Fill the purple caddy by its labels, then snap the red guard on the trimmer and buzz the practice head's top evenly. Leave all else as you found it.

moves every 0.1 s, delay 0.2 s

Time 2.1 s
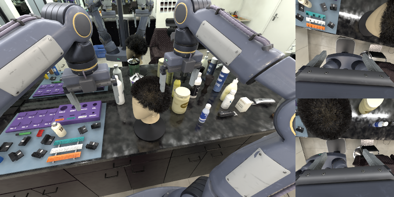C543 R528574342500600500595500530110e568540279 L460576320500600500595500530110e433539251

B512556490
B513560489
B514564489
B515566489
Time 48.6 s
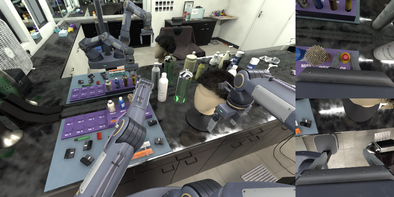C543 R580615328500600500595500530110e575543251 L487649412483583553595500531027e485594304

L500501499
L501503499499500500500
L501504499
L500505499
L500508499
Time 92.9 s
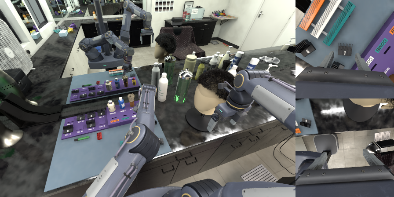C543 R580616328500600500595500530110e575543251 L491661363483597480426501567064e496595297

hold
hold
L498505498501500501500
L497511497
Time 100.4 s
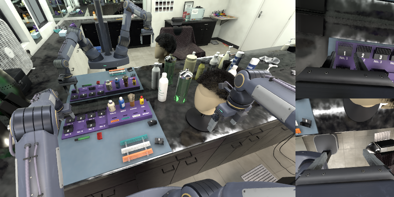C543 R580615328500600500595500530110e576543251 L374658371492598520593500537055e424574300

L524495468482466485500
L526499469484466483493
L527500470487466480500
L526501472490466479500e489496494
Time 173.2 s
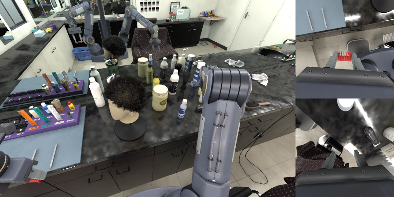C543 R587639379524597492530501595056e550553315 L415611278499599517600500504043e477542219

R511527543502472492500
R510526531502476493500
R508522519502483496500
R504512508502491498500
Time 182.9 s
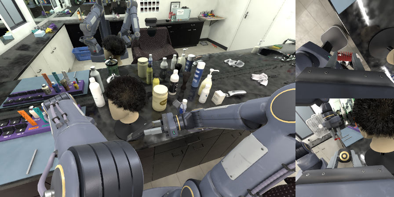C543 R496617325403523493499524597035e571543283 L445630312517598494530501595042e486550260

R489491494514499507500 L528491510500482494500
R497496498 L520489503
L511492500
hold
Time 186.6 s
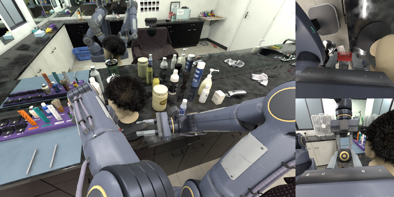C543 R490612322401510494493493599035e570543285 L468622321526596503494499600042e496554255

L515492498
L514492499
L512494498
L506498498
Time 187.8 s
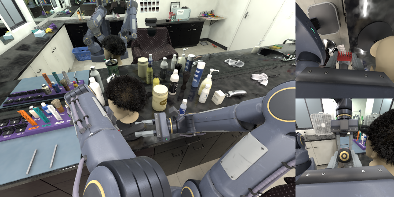C543 R488613322401512494493493599035e570543285 L467623320529596502494499600042e495554256

L497500499500500500512
hold
hold
hold
hold
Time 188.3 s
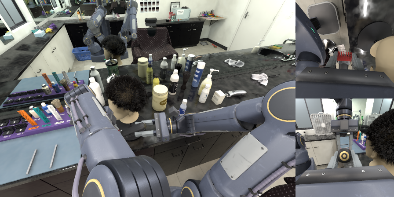C543 R488613322401512494493493599035e570543285 L467623320529596502494499600042e495554256

hold
L498494498
L495485498
L495484498e489491494
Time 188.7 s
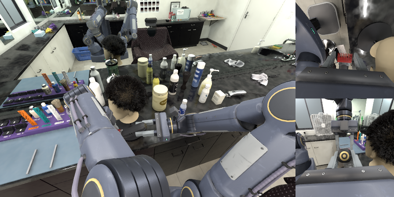C543 R488613322401511494493492599035e570543285 L466623320529596502494499600054e494554256

L497492498e479483489
Le470478486
Le466479487
Le464481488
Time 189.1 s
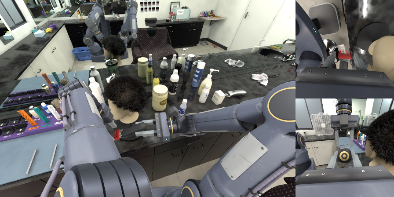C543 R488613322401511494493492599035e570543285 L465618320529596502494499600054e489550253

Le464483489
Le464486491
Le465489493
Le465492494
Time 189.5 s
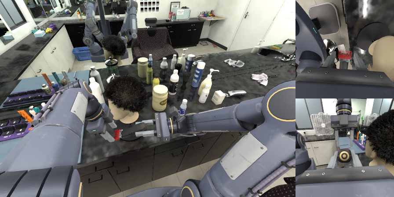C543 R488613322401511494493492599035e570543286 L465619320529596502494499600054e474541248

Le466494496
R500499498491501500500 L497492498501503501460e468495496
R500499499471503499500 L493477498501510502460e474496494
R499499499455505498500 L492466498502517503460
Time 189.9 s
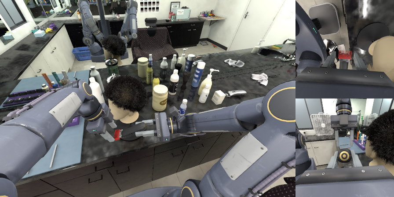C543 R489613322401511494493494600035e570543285 L465618320529596502495499600054e459537245

R499499499448506497500 L497463498503525505500
R500500498446506497500 L503465498503530506460
R500500499445506498500 L509469498503532506471
R500499499445506498500 L513476499503532506500
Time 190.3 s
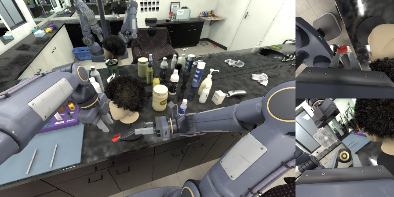C543 R488613322401512494502558581035e570543285 L463604320523597498525496597022e450536243

R500499499445506497500 L515481499503532506500
R500499498446506497500 L518485499503532506500
R499499499445507497500 L521488500504532506500e513502505
R499499499445507498500 L522493501504531505500e514502504
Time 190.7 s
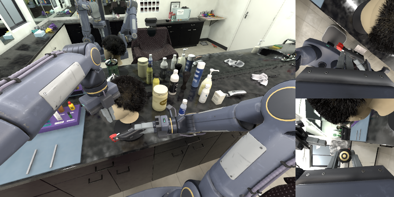C543 R488613322401512494511599511035e570543286 L469594320512599494568496573000e452536245

R499499499444507498500 L524497501503532506500
R499500499445506498500 L525503501503532506500
R500500499448506498500 L525512501503529505500
R500499498452506498500 L523518500503522504500
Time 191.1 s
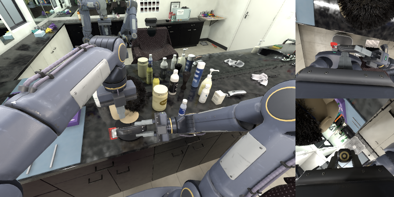C543 R488613322401511494512573433035e570543286 L479592321500600496595502532000e458537248

R499499498457505498500 L519522500502512502500
R499499498470503499500 L511521499
R499499499485501499500 L505519499
L502512499
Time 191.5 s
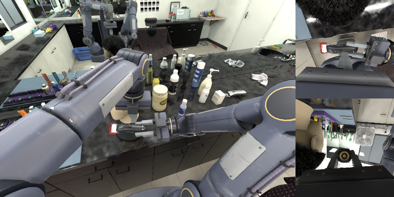C543 R488613322401512494507514401035e569543286 L488600322494600500600506506000e462538249

L500505498
hold
hold
L499499499
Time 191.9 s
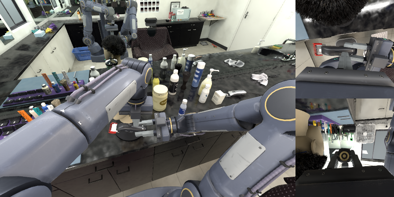C543 R488613322401512494507507400035e569543286 L489605322494600500600506506000e463539249

L499501499
L498505499500500499500
L496507499
L495505499
L495501498500499500500
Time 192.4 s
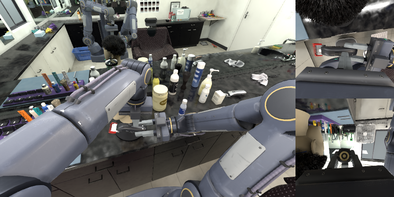C543 R488613322401512494507507400035e569543286 L489606322495600500600505506000e463539250

L493498498
L491496498
L490496498
L490496499
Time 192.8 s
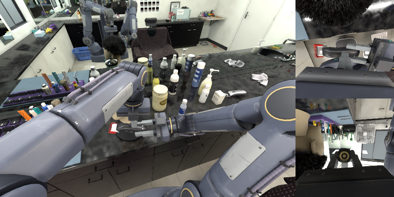C543 R488613322401512494507507400035e569543286 L487607322495600500600505507000e462538249

L493497499
L499497499
L504496499
L507494499
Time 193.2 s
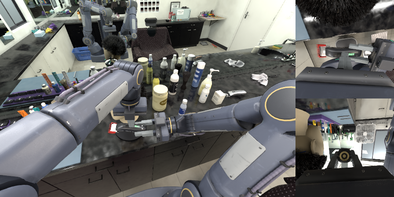C543 R488613322401512494507507400035e569543286 L485606322496600500600504507000e460538249

L507492498
L504491499
hold
hold
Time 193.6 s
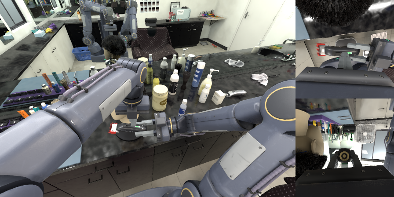C543 R488613322401512494507507400035e569543286 L487604322495600500600505507000e462538249

hold
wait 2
L499500497
hold
L500499498
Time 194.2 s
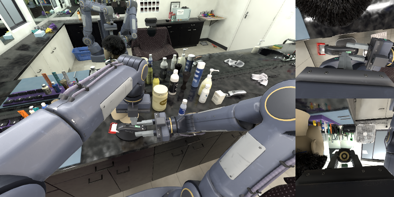C543 R488613322401512494507507400035e569543286 L487603322495600500600505507000e462538249

hold
hold
L489488495e494498493
L477478491502501500500e484495486
L463483485503501499500e470493479
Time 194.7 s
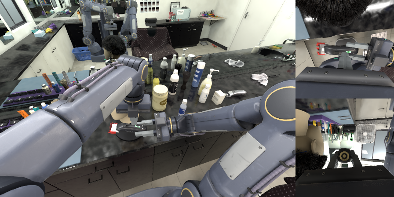C543 R488613322401512494507507400035e569543286 L488603322495600500600505507000e462538249

R501498498499501501500 L452495482503500499500
R512495502496505502500 L448503481503500499500
R524492505493509503500 L448507481504501499500
R530486507489514504500 L448509480504501500500
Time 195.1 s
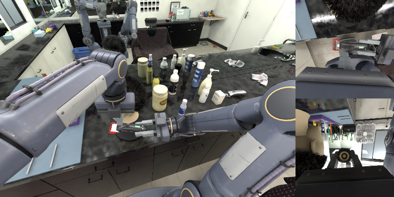C543 R488613322401511494506506400035e569543286 L473597317496600503600504506000e450536240

R530481509486518505500 L449511480503500500500
R528478510483521506500 L447513480503500500500
R522478510482521507500 L449513481504500500500
R517479510482522507500 L450512482504500499500
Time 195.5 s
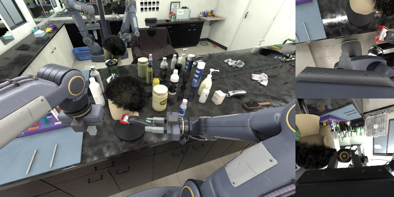C543 R501608326401507514486490402035e571541273 L450601308498600509600502506000e427538229

R514480511482522507500 L449512481503501499500e453528475
R509482510482522507500 L452512482502501500500e459529476
R505485511483522507500 L457510484502500500500
R500490511484520506500 L464507487502500500500
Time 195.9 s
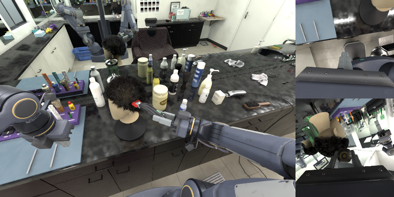C543 R509599331410506544458462418035e568541250 L427607300499599514600500505000e406548217

R496495510486517506500 L474504490
R491501509489515505500 L486502495501500501500
R488505508491511503500 L496500498
R490506507495505501500
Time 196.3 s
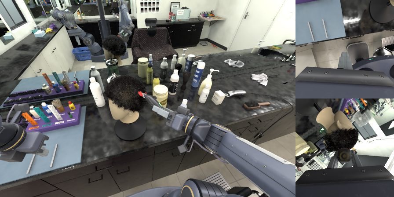C543 R509594336427512567441440446035e566545233 L412611295500599517600499504000e396558208

R493504506
R496500506499499500500
R499497506499498499500
R501493509498496499500
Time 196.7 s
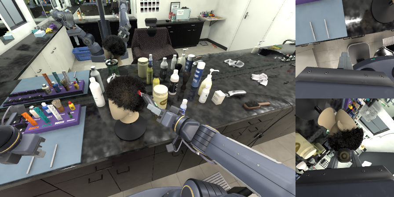C543 R505597339433517573437434458035e566544235 L410611294499598518600500504000e395559207

R501490513497495498500
R501490516496495497500
R501490516496495497500
R500490515496495498500
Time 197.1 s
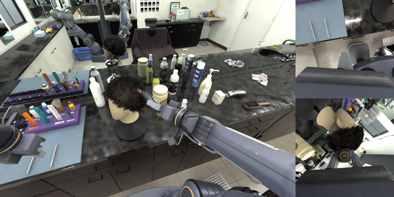C543 R504594344430521569438434457035e569543240 L410611294499598518600500504000e395559207

R500491515496495498500
R499492516496495497500
R498492516496495497500
R497492516495494497500
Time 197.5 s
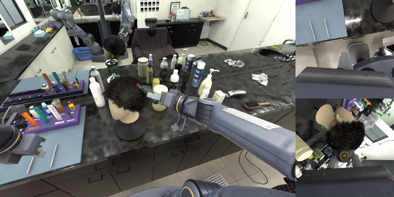C543 R504591351426528561439434457035e570542247 L410611294499598518600500504000e396559207

R497493516495493497500
R496494516495493497500
R495494517495493497500
R493495518494493496500
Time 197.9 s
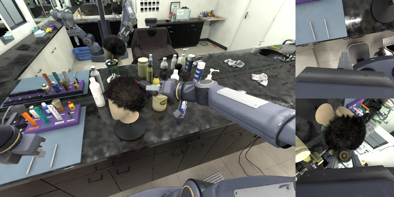C543 R503588358423537551439434456035e570540257 L410611294499598518600500504000e395559207

R491496519494493496500
R490496519494492496500
R490496519493491496500
R490497518492491495500
